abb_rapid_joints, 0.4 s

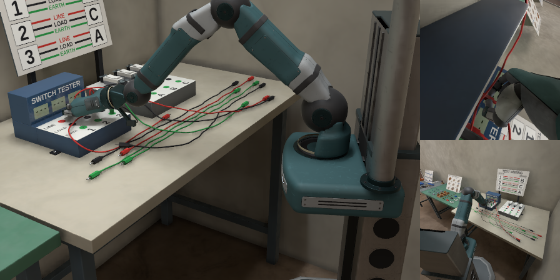R joints 10 39 100 -34 -78, 765 -161 72, 62 -71 -32, 76 66 0, 1, tips 16 35 107, 19 56 108, 6 45 63. Torso joints 477. Base. Camera 203 1272 667, 10 -90 -43, -99 -11 -1
MoveAbsJ [10.5,39.5,99.9,-34.4,-78.2], vmax, fine, tool0;
g_MoveTo 0.8;
Set_thumb [15.5,34.6,106.8];
Set_index [18.6,56.0,107.7];
Set_middle [6.1,44.8,62.7];
Set_torso [476.9];
Set_base [0.0,0.0,0.0];

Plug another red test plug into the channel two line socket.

MoveAbsJ [10.5,40.9,99.5,-35.0,-78.3], vmax, fine, tool0;
g_MoveTo 0.0;
Set_thumb [20.8,54.5,94.3];
Set_index [22.6,37.9,95.5];
Set_middle [6.1,45.3,62.1];
